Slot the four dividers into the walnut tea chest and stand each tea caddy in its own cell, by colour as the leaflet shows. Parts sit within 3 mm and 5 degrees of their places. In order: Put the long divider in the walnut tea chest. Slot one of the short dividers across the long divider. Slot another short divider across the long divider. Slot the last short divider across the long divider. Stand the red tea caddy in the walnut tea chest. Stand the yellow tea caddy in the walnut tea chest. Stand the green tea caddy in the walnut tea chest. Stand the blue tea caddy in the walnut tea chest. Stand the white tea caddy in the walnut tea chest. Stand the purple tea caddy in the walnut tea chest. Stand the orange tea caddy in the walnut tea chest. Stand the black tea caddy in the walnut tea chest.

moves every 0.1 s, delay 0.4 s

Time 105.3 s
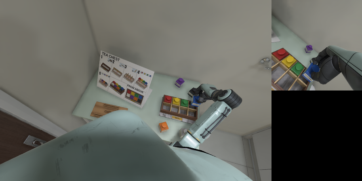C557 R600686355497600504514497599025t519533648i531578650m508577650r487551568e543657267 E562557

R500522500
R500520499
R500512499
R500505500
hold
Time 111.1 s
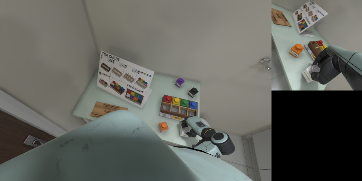C557 R578701311499600504479496598025t520533648i530578650m508577650r487548573e516666241 E562557

R498498503501503500500
R500499501
Rr500501499
hold
R499500500500501500500
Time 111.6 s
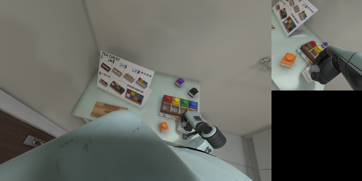C557 R574695317500600503502497600025t520533648i530578650m508577650r487550569e511666239 E562557

R498499503500504500500
R496497507500507500500
R494495511500512500500
R492494514500516500500
R491493516500518500500
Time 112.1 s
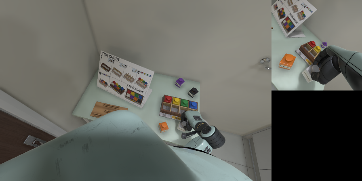C557 R574695317500600504504496600025t520533648i530578650m508577650r487551567e511666238 E562557

R491493516501518500500
R491493516501518499500
R491494516501518499500
R491493517501518500500
R491493517501518500500
